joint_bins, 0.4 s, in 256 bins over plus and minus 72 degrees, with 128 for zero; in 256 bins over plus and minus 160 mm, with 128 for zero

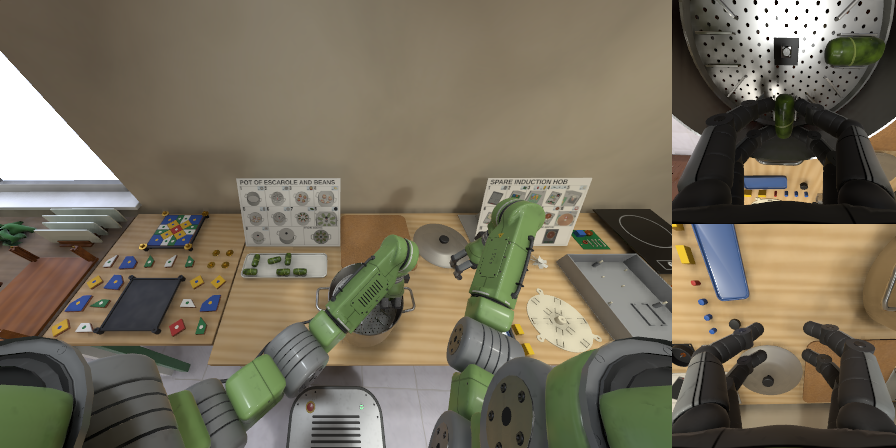R joints 30 -12 78 47 121 147 1, 454 -413 202, 0 0 -100, 0 100 0, 43, tips 18 -30 146, 18 30 146, -18 30 146, -18 -30 146. L joints -47 3 52 51 137 128 3, 402 -165 131, 0 -7 -100, 100 3 0, 20, tips 18 18 146, 18 -18 146, -18 -17 146, -18 17 146. Torso joints 848. Base. Head 0 49. Camera 111 -3 831, 65 0 -76, 0 -100 0

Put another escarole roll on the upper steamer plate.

128 128 128 128 128 128 128 88 128 128 128 128 128 128 128 128 128 128 128 128 128 129 124 128 132 123 131 11 128 128 128 128 128 128 128 128 128 128 128 128 128 128 128 128 128 128
